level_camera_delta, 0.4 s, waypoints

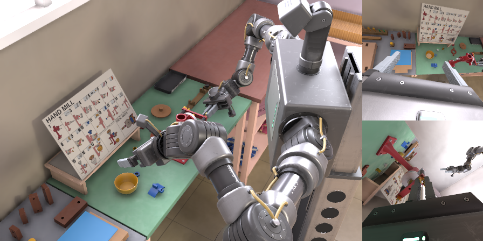R 107 1076 1283, -52 -1 -86, 75 -49 -45, 12. L -112 791 790, -55 66 51, 68 0 73, 110. Base. Camera 1908, 0 65 76, 100 0 0

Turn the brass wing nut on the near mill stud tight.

R501503500448499412495 L500500500 B500500500
